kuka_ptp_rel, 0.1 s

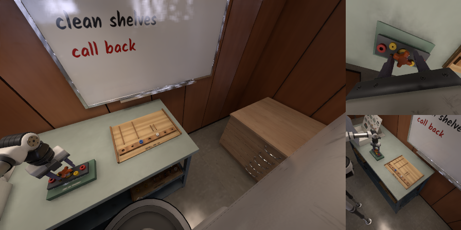R joints -84 95 95 99 85 84 -49, 669 293 89, 0 -1 -100, 56 -83 0, 52. Torso joints 688. Base. Camera 244 -39 635, 65 -35 -68, -48 -88 0

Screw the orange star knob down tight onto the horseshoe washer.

PTP_REL {A1 0.06, A2 -0.04, A3 0.03, A4 -0.11, A5 0.01, A6 0.00, A7 0.05}
